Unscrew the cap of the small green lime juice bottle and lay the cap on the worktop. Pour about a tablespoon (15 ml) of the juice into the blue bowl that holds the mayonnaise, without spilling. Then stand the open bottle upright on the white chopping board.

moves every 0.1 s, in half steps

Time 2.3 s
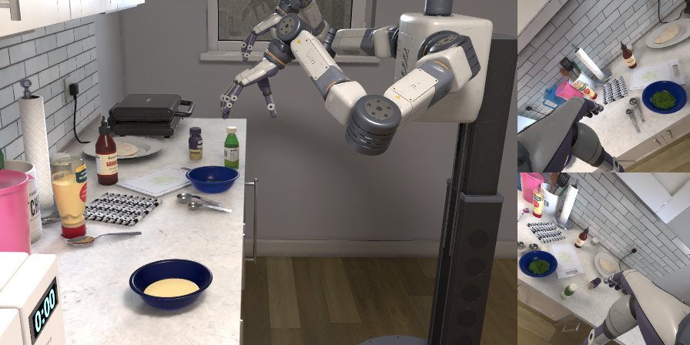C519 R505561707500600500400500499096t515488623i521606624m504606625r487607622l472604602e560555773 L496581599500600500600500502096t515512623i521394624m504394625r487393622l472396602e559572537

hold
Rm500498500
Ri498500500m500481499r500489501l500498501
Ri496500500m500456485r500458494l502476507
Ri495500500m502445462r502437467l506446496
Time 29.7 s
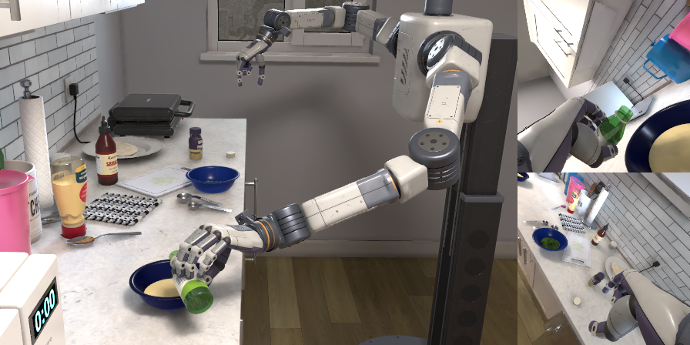C519 R494584734500600500409500458037t515511625i515583626m506543574r490540566l478539559e586534787 L472624474441562448552578534038t517484625i521430626m504431626r487435621l472439609e589586524

hold
hold
hold
hold
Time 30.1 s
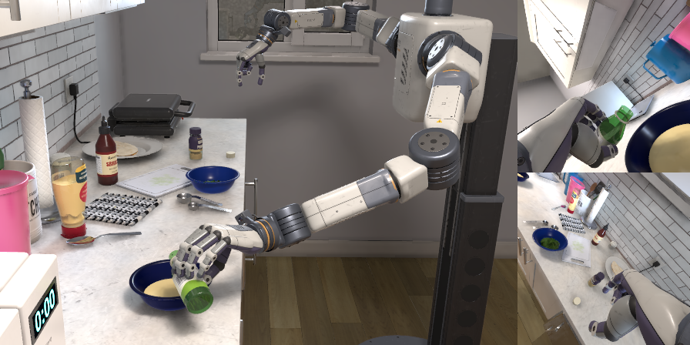C519 R494584734500600500409500458037t515511625i515583626m506543574r490540566l478539559e586534787 L472624474441562448552578534038t517484625i521430626m504431626r487435621l472439609e589586524

hold
hold
hold
hold
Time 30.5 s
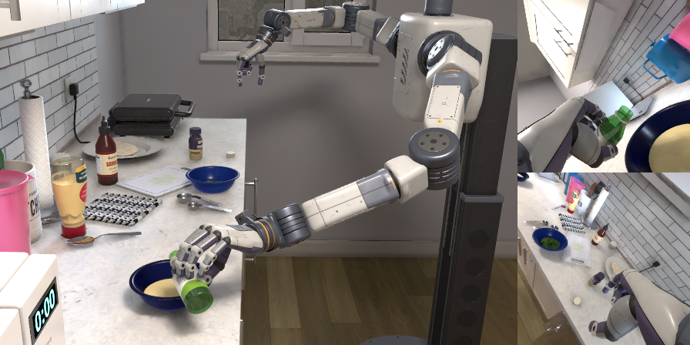C519 R494584734500600500409500458037t515511625i515583626m506543574r490540566l478539559e586534787 L472624474441562448552578535038t517484625i521430626m504431626r487435621l472439609e589586524

hold
hold
hold
hold
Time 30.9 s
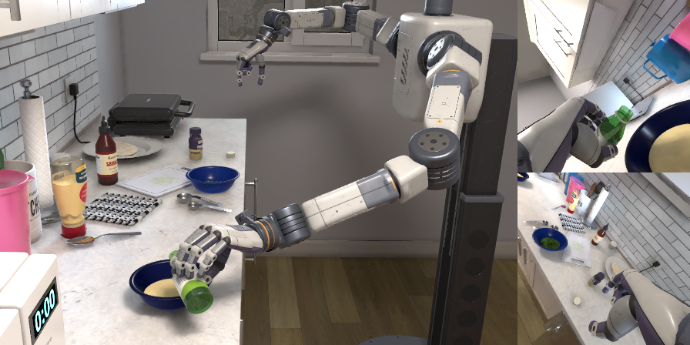C519 R494584734500600500409500458037t515511625i515583626m506543574r490540566l478539559e586534787 L472624474441562448552578535038t517484625i521430626m504431626r487435621l472439609e589586524

hold
hold
hold
hold
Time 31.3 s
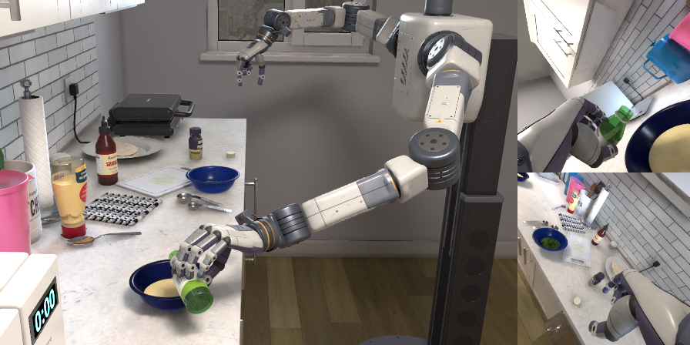C519 R494584734500600500409500458037t515511625i515583626m506543574r490540566l478539559e586534787 L472624474441562448552578535038t517484625i521430626m504431626r487435621l472439609e589586524

hold
hold
hold
hold
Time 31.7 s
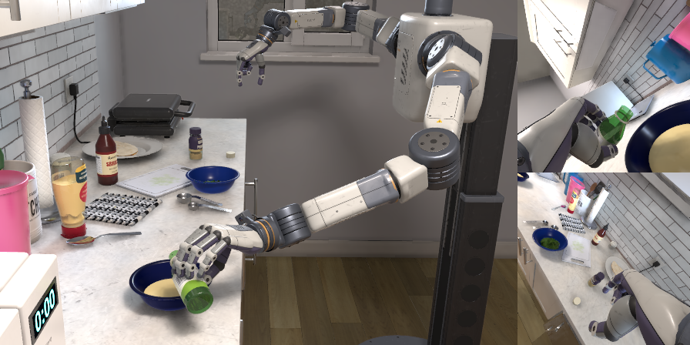C519 R494584734500600500409500458037t515511625i515583626m506543574r490540566l478539559e586534787 L472624474441562448552578534038t517484625i521430626m504431626r487435621l472439609e589586524

hold
hold
hold
hold
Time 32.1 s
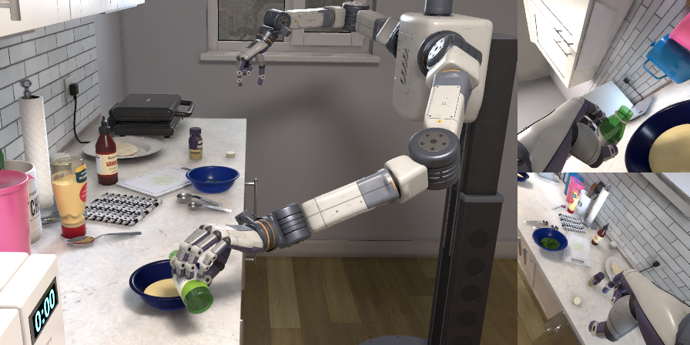C519 R494584734500600500409500458037t515511625i515583626m506543574r490540566l478539559e586534787 L472624474441562448552578534038t517484625i521430626m504431626r487435621l472439609e589586524

hold
hold
hold
hold
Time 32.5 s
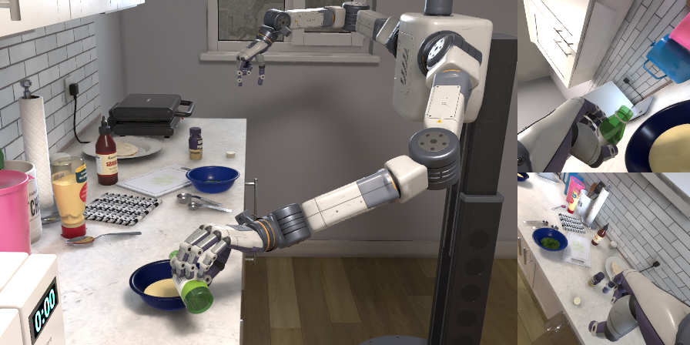C519 R494584734500600500409500458037t515511625i515583626m506543574r490540566l478539559e586534787 L472624474441562448552578534038t517484625i521430626m504431626r487435621l472439609e589586524

hold
hold
hold
hold
